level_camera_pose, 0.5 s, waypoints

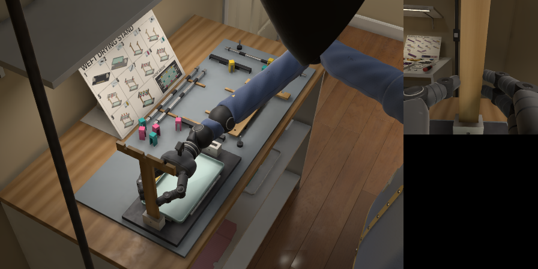R -135 1167 908, -52 3 -85, -86 1 52, 34, tips 0 -29 176, 15 28 177, -15 28 177. Base. Camera 1318, 0 71 70, 100 0 0
R466792477448503415414501552034t500500500i500500500m500500500 B500500500

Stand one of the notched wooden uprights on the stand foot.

R466795477448503415415500552019t500522491i500482494m500482494 B500501500
